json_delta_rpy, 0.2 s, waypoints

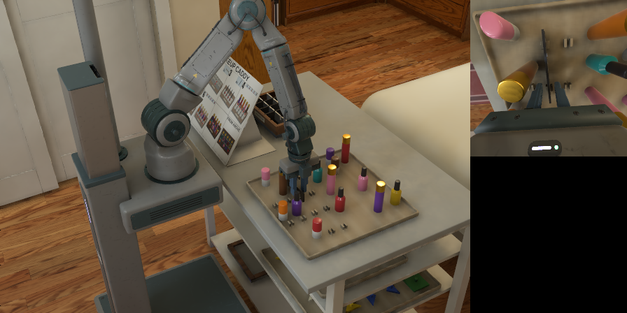R 406 -179 37, -1 0 -100, 100 0 -1, 24. Camera -311 -1344 1161, 33 74 -59, 90 -44 -5

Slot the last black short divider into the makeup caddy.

{"arm": {"position": {"x": 0.0, "y": -1.0, "z": -2.3}, "rotation": {"roll": 0.0, "pitch": -0.1, "yaw": 0.0}}}
